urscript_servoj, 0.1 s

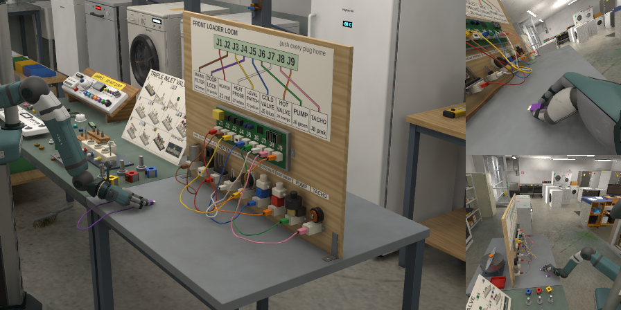R joints -61 66 93 -50 74, 371 636 12, -17 89 -42, 98 19 1, 5, tips 15 32 124, 16 60 126, 7 44 69. Torso joints 668. Base. Camera 2690 438 995, -92 20 -33, 22 98 -1
servoj([-1.0636, 1.1538, 1.6284, -0.8707, 1.2925])
rq_move(243)
set_thumb([0.015, 0.032, 0.124])
set_index([0.016, 0.060, 0.126])
set_middle([0.007, 0.044, 0.069])
set_torso([0.668])
set_base([0.000, 0.000, 0.0000])

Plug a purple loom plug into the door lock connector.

servoj([-1.0632, 1.1500, 1.6304, -0.8679, 1.2936])
rq_move(255)
set_thumb([0.016, 0.047, 0.120])
set_index([0.018, 0.046, 0.121])
set_middle([0.007, 0.044, 0.066])
set_base([0.000, 0.000, 0.0004])
